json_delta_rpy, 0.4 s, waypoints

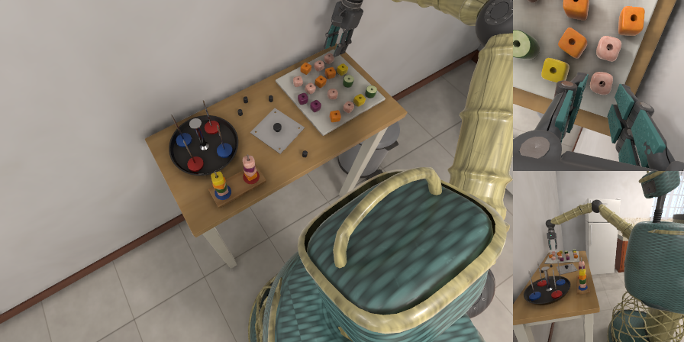R 891 -255 73, -10 20 -98, 91 42 -1, 39. Base. Camera 50 148 905, 44 -3 -90, -19 -98 -6

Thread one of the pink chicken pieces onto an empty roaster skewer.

{"arm": {"position": {"x": 1.9, "y": 1.5, "z": -34.6}, "rotation": {"roll": 0.0, "pitch": 0.0, "yaw": 3.0}}}
